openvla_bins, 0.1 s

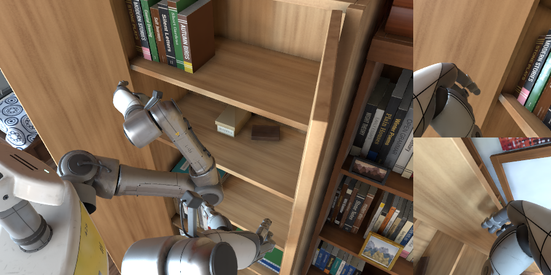R 56 147 622, 5 -24 97, 92 40 5, 104, tips 9 -10 133, 25 112 135, 7 113 135, -11 113 131. L -199 -141 1004, 25 -30 92, 90 43 -10, 66, tips 10 5 134, 16 -107 135, 7 -47 80, -11 -43 71. Camera 930, -7 -71 -70

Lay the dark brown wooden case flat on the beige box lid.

128 128 128 128 128 128 255 128 128 128 128 128 128 128 128 128 128 128 128 141 132 140 139 129 134 160 128 128 128 128 128 128 128 128 128 128 128 128
